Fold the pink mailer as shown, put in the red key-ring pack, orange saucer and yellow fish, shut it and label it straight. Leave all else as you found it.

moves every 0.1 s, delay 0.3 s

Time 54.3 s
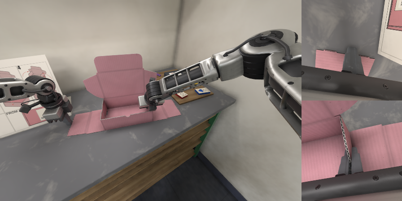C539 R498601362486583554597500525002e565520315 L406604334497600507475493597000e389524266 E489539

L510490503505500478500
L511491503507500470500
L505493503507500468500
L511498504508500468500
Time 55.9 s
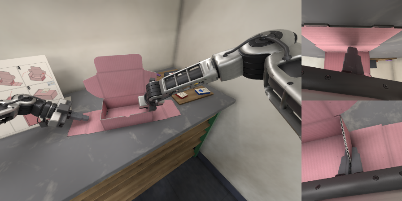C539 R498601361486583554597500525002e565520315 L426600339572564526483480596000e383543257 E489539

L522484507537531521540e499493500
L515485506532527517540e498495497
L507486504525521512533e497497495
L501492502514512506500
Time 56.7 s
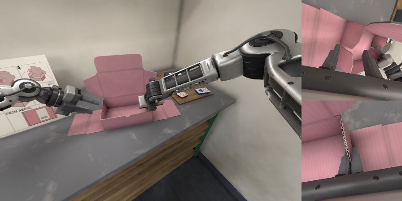C539 R498601361486583554597500525002e565520315 L438585342561569539566428523048e381538254 E489539

hold
L500502501
L501503501
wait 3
L485508500491485503460
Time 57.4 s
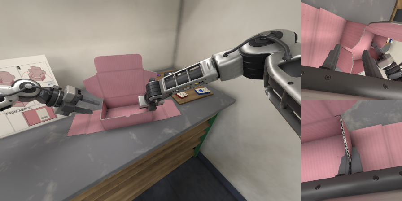C539 R497601361486583554597500525002e565520315 L438586342561569539566428523048e381539254 E489539

L470514497482470505460
L464515496479464506460
L465516495479464506484
L465516494479463506500
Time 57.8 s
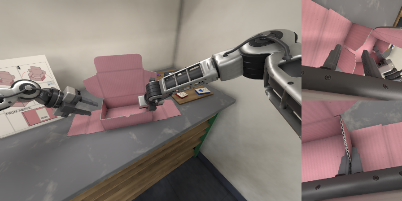C539 R497601361486583554597500525002e565520315 L436587342557572540565431532047e380537253 E489539

L465515493479463506500e506486511
L465515493478463507500
L466515492479463507500
L469516491480465506500
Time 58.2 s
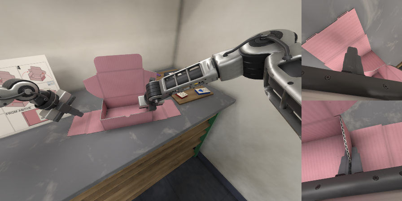C539 R497601361486583554597500525002e565520315 L419594339524590537534457583000e380531253 E489539

L473517492482468505500
L486517495488480503500
L499516500
L506511503499499501500
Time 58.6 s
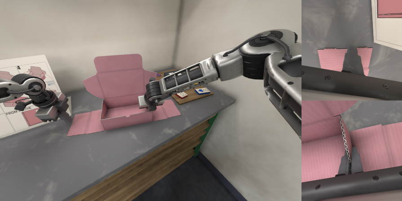C539 R497601361486583554597500525002e565520315 L405600334502599514487486598000e384527259 E489539

L507506504
L511506504
L515506505
hold
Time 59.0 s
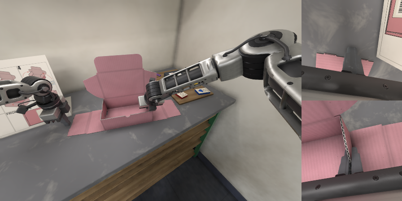C539 R497601362486583554597500525002e565520315 L403604334498600507475493597000e387529264 E489539

L508506503
hold
hold
L508503503
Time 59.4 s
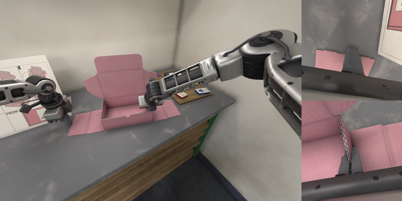C539 R498601362486583554597500525002e565520315 L406604334496600507475493596000e388528265 E489539

L508499503
L508496503501501495500
L509493504502502492500
L510492504504502485500
L511492504506501478500
L511492504507501473500
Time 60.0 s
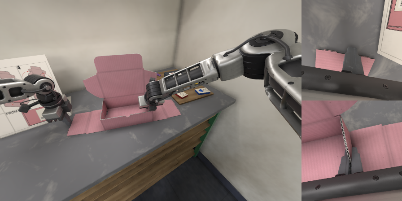C539 R498601361486583554597500525002e565520315 L406603334499600507474493596000e388528265 E489539

L503493503507500473500
L501496502505500483500
L500499502502500494500
hold
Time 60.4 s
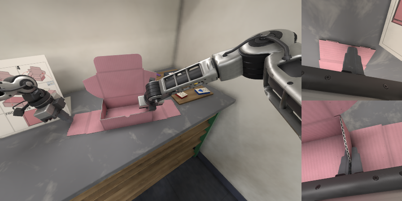C539 R497601361486583554597500525002e565520315 L409599335525596513474493596000e383531258 E489539

hold
R501516502 L496504500496500508500e503492506
R501517502 L491506498494501516500e506487510
L489506498493501520500e508486512
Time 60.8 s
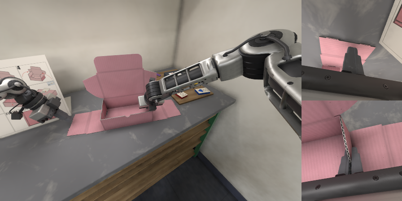C539 R497601361486583554597500525002e565520315 L409598335539590518473493596000e381534255 E489539

L488507497493500520500
L491508499493500519500
L493510499494500516500
L498512500497500509500
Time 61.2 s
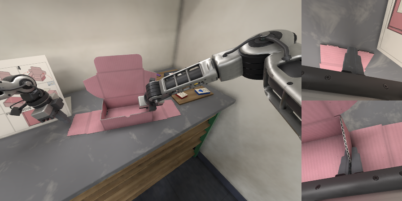C539 R497601362486583554597500525002e565519315 L405600334518598510475495597000e383530259 E489539

L502513502499500503500
L506510503
L509505504
L514506505
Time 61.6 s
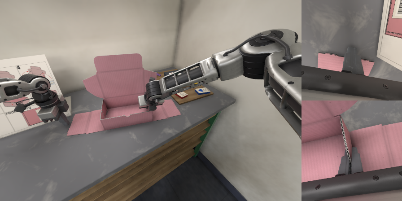C539 R497601361486583554597500525002e565519315 L403602333499600504475496597000e387528264 E489539

L516506506
L513506505
L511505504500501497500
L511502504502501493500
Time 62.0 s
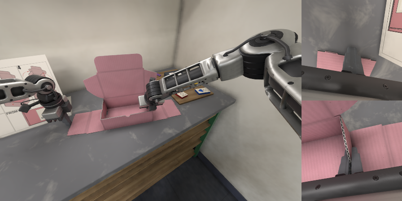C539 R498601362486583554597500525002e565520315 L406604334497600503475496597000e388528266 E489539

L511500504503501487500
L512498505504501482500
L512496505505501478500
L513495504506501476500
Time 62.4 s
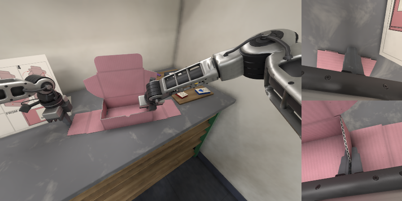C539 R498601362486583554597500525002e566520315 L406604334501600504475496597000e388528266 E489539

R500517501 L513494504507501475500
L514493505507501475500
L513494505506501477500
L509497504503500486500
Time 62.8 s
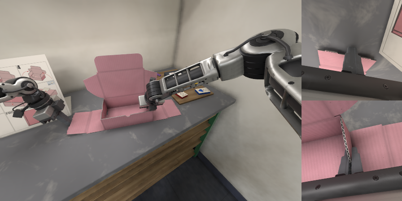C539 R498601362486583554597500525002e566520315 L406602334525596510474497597000e384532260 E489539

L503500503501500494500
hold
L501501502
L502501502501500499500
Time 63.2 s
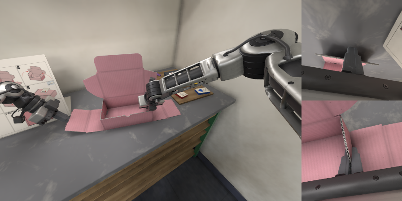C539 R498601362486583554597500525002e565520315 L410599335551584517474497596000e382537256 E489539

L508500504503499495500
L516500507505498489500
L523504508506499483500
L528508509505500480500e505518504
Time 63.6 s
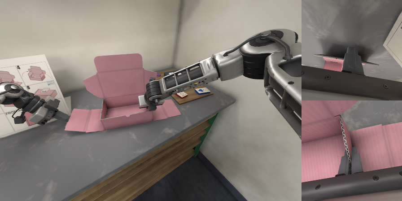C539 R498601362486583554597500525002e565520315 L410599335552584517474496596000e381538255 E489539

L530512508503501485500
L522508508502500492500
L515503505503502497500
L512500504507506502500
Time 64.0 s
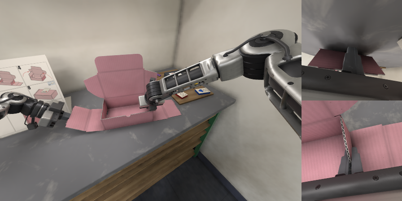C539 R498601362486583554597500525002e565520315 L420601337571566525471495596000e382544254 E489539

L510493504519516509500
R500517501502499500500 L510486504531526515500
L517482506538532521500
L520481507540532524500
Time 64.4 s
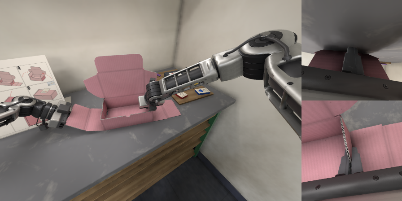C539 R498601362486583554597500525002e565520315 L426601339573563526477487597000e383547256 E489539

L523482507539532524500e497489498
L523483507537532521540e499491501
L516484505532528517540
L507485504525521512540
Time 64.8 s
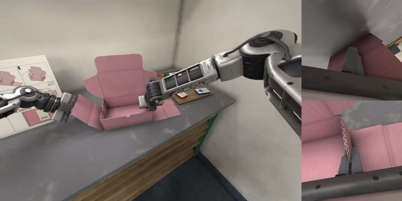C539 R498601362485583554597500525002e565520315 L433593341565570531531439573000e382544255 E489539

L501491503514512506515
hold
hold
hold
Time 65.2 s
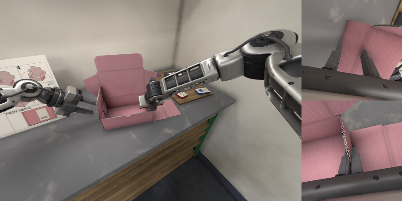C539 R498601362485583554597500526002e566520315 L438586342561569538565429525048e381541254 E489539

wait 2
L519501509501501513500
L536501517501502526507
R500511501 L533503517501500533500
R500506500 L517511513501497536500
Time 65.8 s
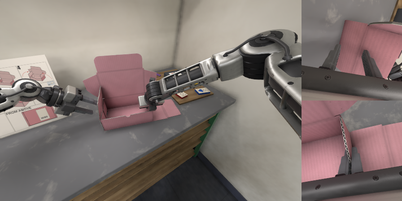C539 R498601362486583554597500525002e565520315 L438586342561569538566429523048e381541254 E489539

R500504500 L502515510503496538500
L496517508505496536493
L493519506506497526500
L492520505507499515486
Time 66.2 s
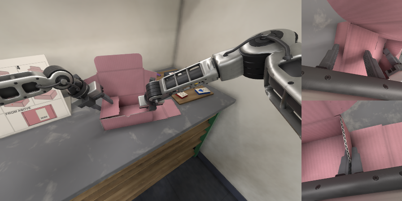C539 R498601361486583554597500525002e565519314 L449587348526588540590463522055e391531269 E489539

L493517503505500507500
L496512501503500502497
L495511500
L494513499
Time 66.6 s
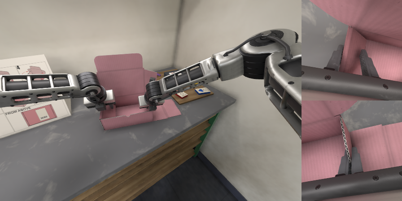C539 R498601361486583554597500524002e565519314 L447594350489587548597499525035e401527278 E489539

L495510499
L496506499499500500467
L495505499
R500504501 L493504499
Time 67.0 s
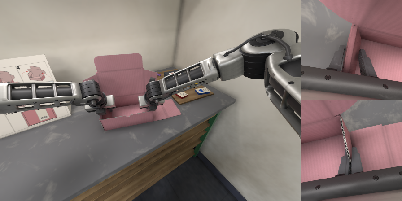C539 R498601361486583554597500525002e565519314 L446598350487585550597500525033e401530278 E489539

L494504499
L495504499
hold
L498504500499500501497
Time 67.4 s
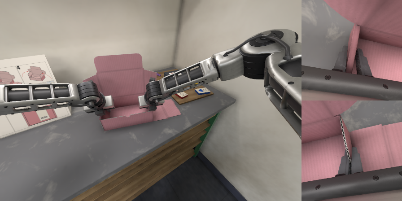C539 R498601361486583554597500525002e565520314 L445598350489585551597498524020e399530277 E489539

hold
L499506500
L499509500
L499514500
L499518500500500500509
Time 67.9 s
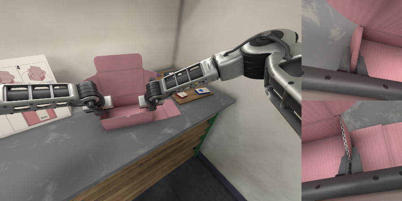C539 R498601361486583554597500525002e565519314 L444598350487585550597500525009e399530277 E489539

L498520500
L498514501
hold
L498513501
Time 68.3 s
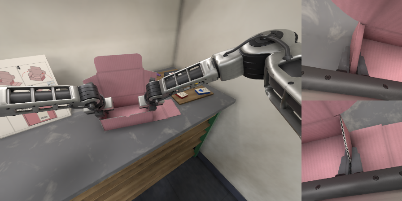C539 R498601361486583554597500525002e565520315 L444600350487586550597500525010e399531277 E489539

hold
R500502501500500500500
hold
hold
hold
